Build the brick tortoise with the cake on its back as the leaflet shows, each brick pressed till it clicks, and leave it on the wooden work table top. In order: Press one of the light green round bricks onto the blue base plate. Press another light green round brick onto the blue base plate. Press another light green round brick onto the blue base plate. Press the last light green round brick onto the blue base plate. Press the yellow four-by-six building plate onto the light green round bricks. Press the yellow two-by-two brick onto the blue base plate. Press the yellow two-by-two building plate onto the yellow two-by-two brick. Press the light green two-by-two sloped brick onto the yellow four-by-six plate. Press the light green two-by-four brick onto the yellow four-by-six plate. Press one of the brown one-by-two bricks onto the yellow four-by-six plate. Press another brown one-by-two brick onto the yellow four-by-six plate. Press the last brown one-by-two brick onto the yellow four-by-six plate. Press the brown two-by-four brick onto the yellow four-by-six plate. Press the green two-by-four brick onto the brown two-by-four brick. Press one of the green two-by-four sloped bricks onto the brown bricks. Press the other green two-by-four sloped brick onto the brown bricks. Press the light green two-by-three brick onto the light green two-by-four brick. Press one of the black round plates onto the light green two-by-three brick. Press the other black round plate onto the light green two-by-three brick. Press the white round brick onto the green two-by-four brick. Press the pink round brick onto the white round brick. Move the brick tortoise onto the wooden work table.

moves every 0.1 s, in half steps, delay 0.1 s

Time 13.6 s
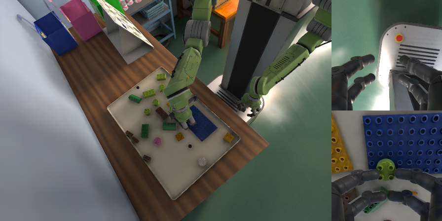C563 R489681324498600501562502422021t518482630i518519631m482508628r482492628e512626396 L579739359500600500428500570040t518528646i518472646m482472646r482528646e632632393

R502522506i500489495m500497498r500503498
R502522506t500507497m500496498r500504498
R501526507t500508497i500488495m500496498r500504498
Rt500508498i500487495
hold
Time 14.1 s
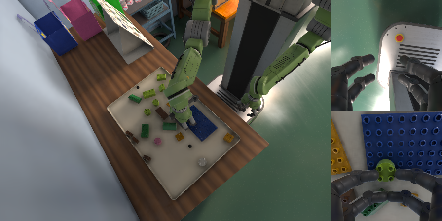C563 R489683324499600501562502422022t518482628i518520629m482506627r482494627e512627397 L579739359500600500428500570040t518528646i518472646m482472646r482528646e632632393

R502524506
hold
R502522506t500506499i500490497m500497499r500503499
R501510504t500502500i500496500m500499500r500501500
R500498503t500499500i500500501m500501500r500499500
R500492503t500498500i500501500
R501486502t500497500i500502500m500502500r500498500
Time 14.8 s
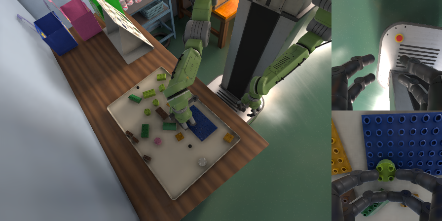C563 R489682324499600502562502422022t518482628i518519630m482507628r482493628e512627397 L579739359500600500428500570040t518528646i518472646m482472646r482528646e632632393

R501476502t500497500i500504500m500505500r500495500
R497470503500498500500t500498501m500511502r500489502
R480476503500490500500t500500501i500501500m500511502r500489502
R458488505500476500500t500501502i500498501
R429494511500460497500m500505502r500495502
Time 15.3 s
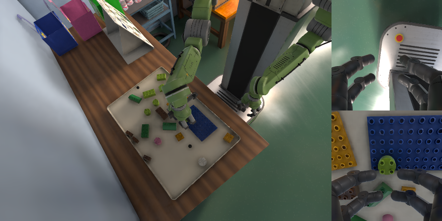C563 R486677325498600502566502425028t518479629i518523630m482517629r482483629e510624396 L579739359500600500428500570040t518528646i518472646m482472646r482528646e632632393

R406494517500446497500
R392494522499442498500i500499500
R394494528497440500500
R397494534497440500500
R402494535498444501500
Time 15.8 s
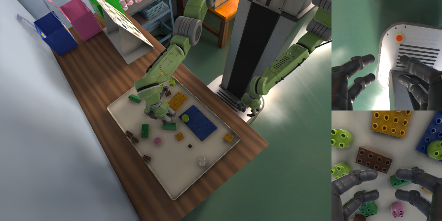C563 R458676330500600500596500471025t518480630i518521631m482520631r482480631e498619396 L578739359500600500428500570040t518528646i518472646m482472646r482528646e632632393

R423494531500456500500
R446492523500468500500
R474494513498482501500
hold
hold
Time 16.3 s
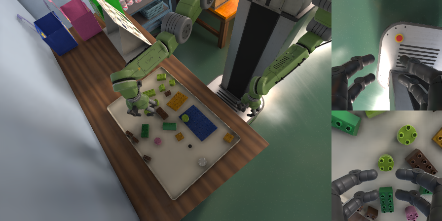C563 R446675335501600500600499496025t518480630i518521631m482520631r482480631e492616397 L578739359500600500428500570040t518528646i518472646m482472646r482528646e632632393

R501498502
R500502500
R500520500501502502500
R501536502
R501538502
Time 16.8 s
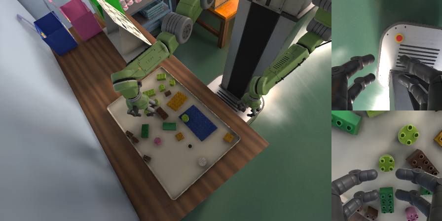C563 R446677335500600500600500495025t518480630i518521631m482520631r482480631e492618396 L578739359500600500428500570040t518528646i518472646m482472646r482528646e632632393

R501530502
R501520502
R501512502t500503500i500497500m500497500r500503500
Rt500505500i500495500m500495500r500505500
Ri500499500
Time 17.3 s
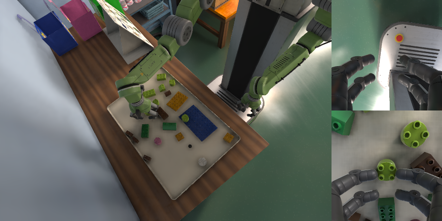C563 R446684335500600500600500495023t518481630i518520631m482519631r482481631e492619396 L579739359500600500428500570040t518528646i518472646m482472646r482528646e632632393

Rt500500501m500495500r500505500
Rt500498500i500500499m500495500r500505500
Rm500495500r500505500
Rt500499500i500497499m500499499r500501499
Rt500503499i500493497m500496497r500504497
